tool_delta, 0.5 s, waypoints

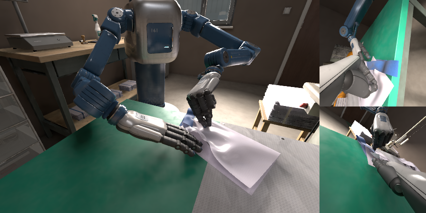R -15 399 357, 16 98 -12, 98 -14 12, 42, tips 79 147 106, 38 203 137, 6 218 145, -25 206 139, -57 174 121. L 184 341 474, 23 84 -49, 86 6 50, 0, tips 21 -58 176, 24 -73 178, 9 -64 89, -14 -61 80, -31 -59 73. Camera 1062, 0 49 87, 100 0 0

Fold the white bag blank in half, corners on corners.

R500500501501500500499t500500500i500499501m500500500r500500500l500500500 L502501504500501500500t502489497i502511496m500500500r500500500l501500501
